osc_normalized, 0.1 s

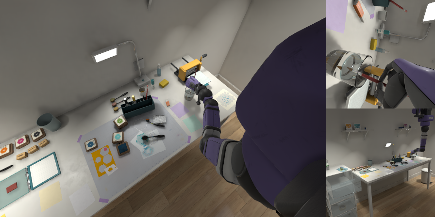R -387 -529 226, -74 -44 -51, 50 -87 2, 0, tips 18 38 104, 20 54 104, 7 34 78, -8 30 70, -18 31 62. Base. Head -122 58. Camera 163 -58 976, -28 -45 -85, -85 53 0

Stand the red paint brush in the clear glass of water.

[-0.002, 0.001, -0.009, 0.000, 0.000, 0.000, 1.00, 0.000, 0.000, 0.000, 0.000, 0.000, 0.000, 0.000, 0.000, 0.000, 0.000, 0.000, 0.000, 0.000, 0.000, 0.000, 0.000, 0.000, 0.000, 0.000, 0.000]
